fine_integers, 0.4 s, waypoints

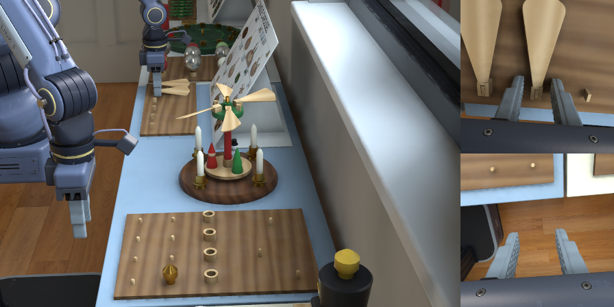R 250 -528 135, 0 0 -100, -1 -100 0, 40. L 336 357 24, 0 0 -100, 1 -100 0, 30. Base. Camera 442 -1519 743, 5 90 -44, 100 -6 -1
25001,-52797,13499,-31415,97,53,4036,33573,35666,2356,31379,89,-6,3000,0,0,0

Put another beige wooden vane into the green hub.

25014,-52779,13508,-31410,96,55,4036,33573,35670,2389,31375,104,-18,1092,-19,-66,-3
